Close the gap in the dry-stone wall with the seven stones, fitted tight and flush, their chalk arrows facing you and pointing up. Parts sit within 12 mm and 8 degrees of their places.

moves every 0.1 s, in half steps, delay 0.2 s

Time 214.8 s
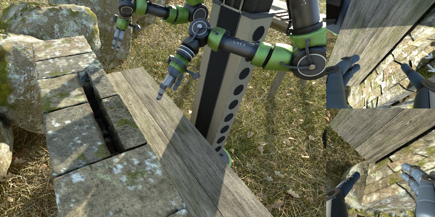C541 R448617508469595498498498400093t500444645i512555647m488554647e543579523 L510620413471596500451485414093t500556645i512445647m488446647e613569392

done
